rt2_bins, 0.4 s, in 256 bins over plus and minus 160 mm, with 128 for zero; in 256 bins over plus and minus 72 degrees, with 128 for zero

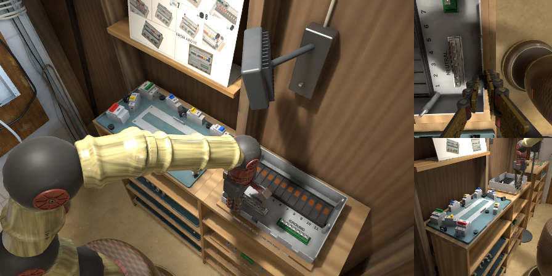R 442 -234 72, 0 0 -100, -100 8 0, 14. Base. Camera 65 -386 919, 51 35 -79, 55 -84 -1

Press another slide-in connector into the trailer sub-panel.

0 128 128 128 128 128 128 187 128 128 128
